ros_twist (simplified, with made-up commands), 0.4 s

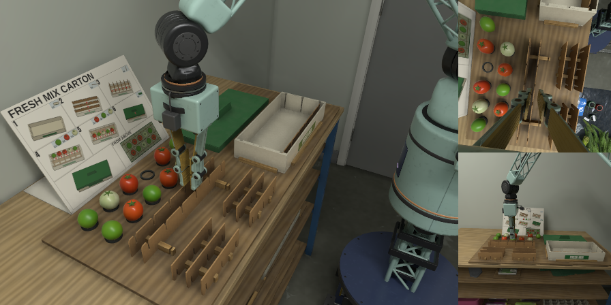R 578 613 126, 1 -2 -100, -100 1 -1, 18. Base. Camera 161 1184 695, 39 -72 -58, -88 -48 1

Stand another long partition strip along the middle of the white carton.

twist: {linear: {x: 0.006, y: 0.018, z: -0.015}, angular: {x: 0.00, y: 0.00, z: 0.00}}
gripper: {position: 0.018}
cmd_vel: {linear: {x: 0.000, y: 0.000}, angular: {z: 0.000}}
